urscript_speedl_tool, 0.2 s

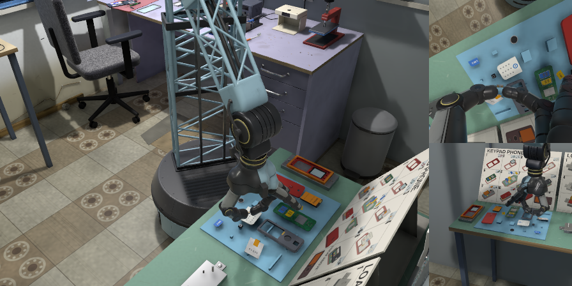R 88 734 659, 1 100 0, 92 -1 38, 7, tips 0 -17 158, 30 123 159, 0 13 160, -30 121 160. Camera 798, 0 61 79, 100 0 0

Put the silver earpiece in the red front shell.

speedl(in_tool([0.026, 0.081, 0.004, 0.00, 0.01, 0.67]), a=5)
rq_move(247)
set_thumb([0.000, 0.000, 0.000])
set_index([0.000, 0.000, 0.000])
set_middle([0.000, 0.000, 0.000])
set_ring([0.000, 0.000, 0.000])
